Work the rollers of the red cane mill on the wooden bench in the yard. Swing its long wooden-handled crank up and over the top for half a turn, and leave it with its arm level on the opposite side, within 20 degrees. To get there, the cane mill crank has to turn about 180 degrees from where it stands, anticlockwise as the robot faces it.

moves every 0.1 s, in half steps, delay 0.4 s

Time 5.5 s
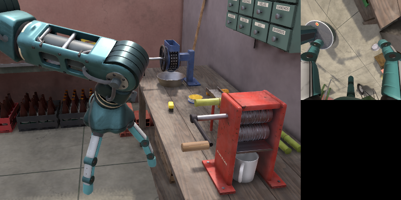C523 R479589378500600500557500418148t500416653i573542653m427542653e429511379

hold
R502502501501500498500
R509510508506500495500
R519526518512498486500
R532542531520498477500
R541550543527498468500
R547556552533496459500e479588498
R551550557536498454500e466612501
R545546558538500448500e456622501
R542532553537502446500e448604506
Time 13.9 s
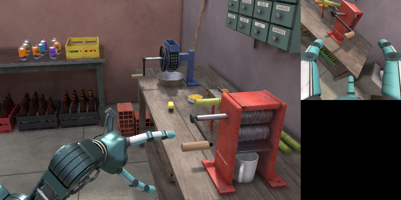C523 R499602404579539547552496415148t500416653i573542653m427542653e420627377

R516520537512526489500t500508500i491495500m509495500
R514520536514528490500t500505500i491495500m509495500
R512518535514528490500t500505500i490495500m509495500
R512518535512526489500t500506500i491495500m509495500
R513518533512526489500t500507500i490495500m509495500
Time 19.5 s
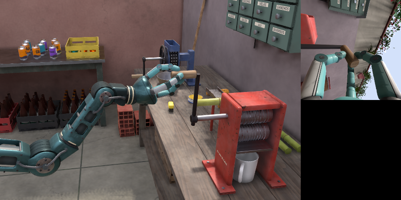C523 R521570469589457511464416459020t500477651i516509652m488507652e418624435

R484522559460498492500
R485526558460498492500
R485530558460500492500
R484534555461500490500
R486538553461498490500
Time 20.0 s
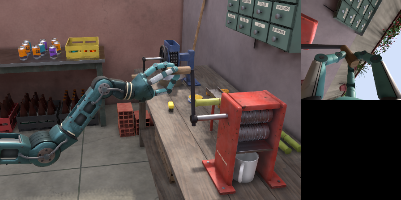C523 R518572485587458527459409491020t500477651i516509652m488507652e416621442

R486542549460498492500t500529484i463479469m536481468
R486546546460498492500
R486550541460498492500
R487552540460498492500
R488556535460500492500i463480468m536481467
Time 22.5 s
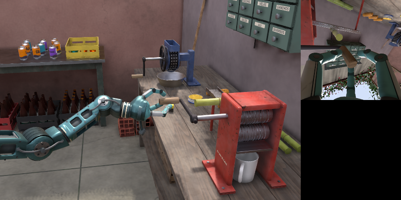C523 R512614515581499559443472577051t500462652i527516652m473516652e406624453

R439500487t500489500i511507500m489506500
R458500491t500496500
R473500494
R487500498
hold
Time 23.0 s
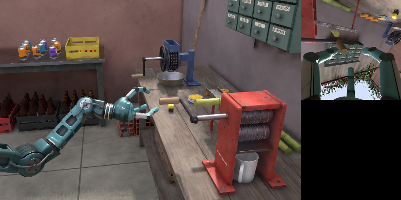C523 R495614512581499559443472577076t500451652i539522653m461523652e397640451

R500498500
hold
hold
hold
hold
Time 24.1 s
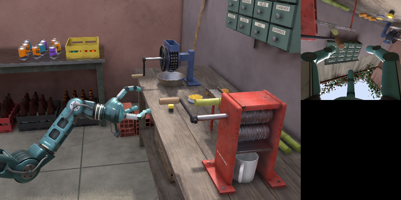C523 R489614510581499559443472577089t500447652i546526653m454527652e393644450

done
